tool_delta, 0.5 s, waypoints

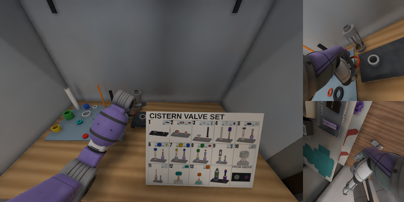R 115 661 -46, -96 12 26, 17 97 15, 96, tips 15 -12 123, 21 106 124, 4 106 125, -13 107 122. L -124 441 428, 0 100 -1, 25 0 -97, 0, tips 18 -37 106, 19 -53 108, 6 -44 67, -10 -42 60. Base. Head 9 37. Camera 1338, 0 61 79, 100 0 0

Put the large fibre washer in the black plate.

R500500500t500500500i500500500m500500500r500500500 L539503524501500516501t501498499i500503499m500500499r500500499 B500500500
